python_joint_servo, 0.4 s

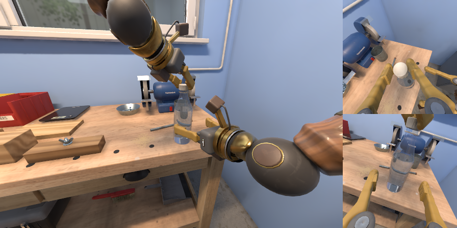R joints 95 0 44 102 151 -54 -41, 466 153 100, 58 79 -21, 81 -59 0, 97. L joints 141 38 25 134 25 46 119, 505 212 219, 80 -11 -58, -14 -99 0, 32. Torso joints 471. Camera 169 49 271, 78 49 -39, 53 -85 -1
right.servo_j([1.659, -0.002, 0.765, 1.782, 2.633, -0.937, -0.722])
right.gripper.move(0.097)
left.servo_j([2.460, 0.669, 0.443, 2.343, 0.439, 0.809, 2.077])
left.gripper.move(0.032)
torso.move(0.471)

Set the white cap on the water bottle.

right.servo_j([1.641, -0.039, 0.775, 1.702, 2.638, -0.896, -0.705])
left.servo_j([2.471, 0.647, 0.444, 2.337, 0.492, 0.805, 2.080])
left.gripper.move(0.056)
